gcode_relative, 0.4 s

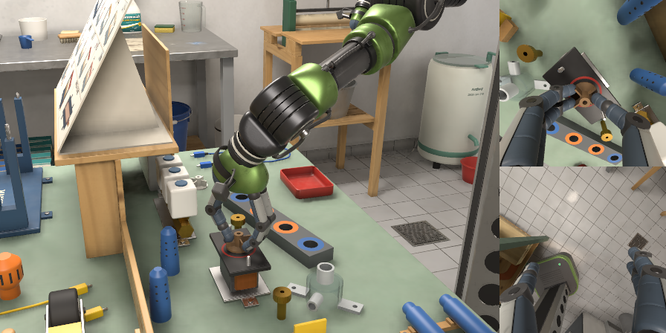R 327 -442 172, 16 -6 -99, -24 -97 3, 126, tips 0 -75 146, 12 74 147, -12 74 147. L 362 628 89, 0 0 -100, 99 -17 0, 22, tips 0 22 146, 12 -18 146, -12 -18 147. Base. Camera 121 1376 548, 27 -88 -39, -96 -29 1

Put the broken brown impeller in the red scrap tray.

T1 G91 G1 X0.0 Y0.5 Z0.2
T2 G91 G1 X0.2 Y0.6 Z13.4 A0.0 B0.0 C0.0 S7.4
T2 M100 (thumb) 0.0 -7.4 -7.4
T2 M100 (index) 0.0 5.6 -4.9
T2 M100 (middle) 0.0 5.6 -4.9
